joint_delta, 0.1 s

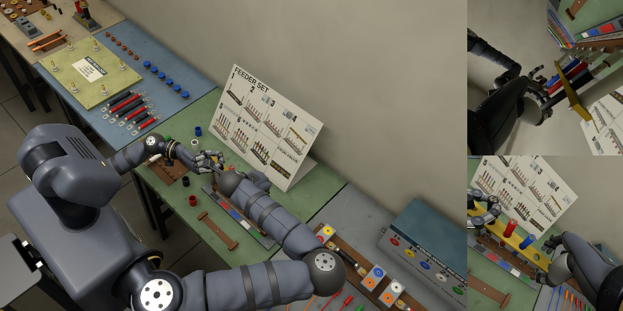R joints 93 37 -100 125 50 -79 88, 481 -81 1002, 0 0 -100, 100 9 0, 50, tips 15 14 124, 24 79 125, 7 79 125, -10 40 66, -21 39 59. L joints 2 26 -11 115 103 -48 -159, 499 80 1016, 86 -50 7, 50 86 3, 11, tips 15 -33 124, 23 -59 125, 6 -60 125, -10 -43 56, -22 -41 51. Torso joints 729. Base. Camera 11 -491 2027, 42 43 -80, 72 -69 0

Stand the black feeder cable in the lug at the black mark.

R500500500500500500500499t500500500i500500500m500500500r500500500l500500499 L492495502490506495481489t502476490i498513495m500511495r500500500l501500501 B500500500
